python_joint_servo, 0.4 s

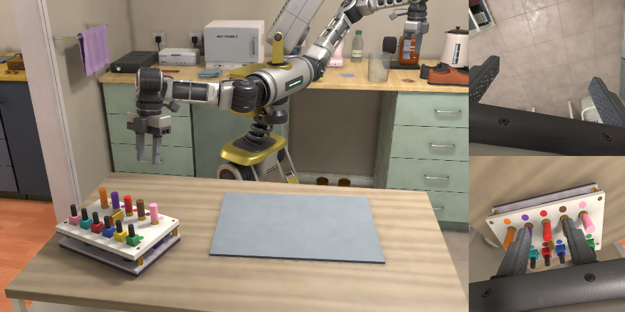R joints 80 137 -62 96 -87 102 -137, 57 -656 205, 2 -18 -98, 99 14 0, 41. L joints -11 131 25 84 130 -103 12, 381 398 326, 0 0 -100, 0 100 0, 110. Torso joints 389. Base. Camera 964 -1427 738, -57 71 -42, 79 61 -2
right.servo_j([1.389, 2.388, -1.079, 1.671, -1.525, 1.787, -2.397])
right.gripper.move(0.041)
left.servo_j([-0.186, 2.293, 0.443, 1.461, 2.272, -1.791, 0.208])
left.gripper.move(0.110)
torso.move(0.389)
base.move(0.000, 0.000, 0.000)

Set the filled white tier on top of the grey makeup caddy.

finish()
